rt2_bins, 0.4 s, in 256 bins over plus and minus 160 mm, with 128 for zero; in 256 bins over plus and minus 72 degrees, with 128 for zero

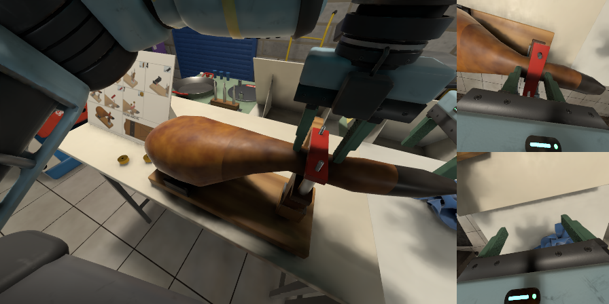R 530 -315 140, -1 0 -100, 98 -18 0, 110. L 419 -71 217, 0 0 -100, -20 -98 0, 47. Base. Head 14 45. Camera 220 20 376, 69 17 -70, 25 -97 0

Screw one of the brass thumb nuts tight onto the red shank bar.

0 128 128 128 128 128 128 1 129 147 157 128 127 121 146 128 128 128 128 128
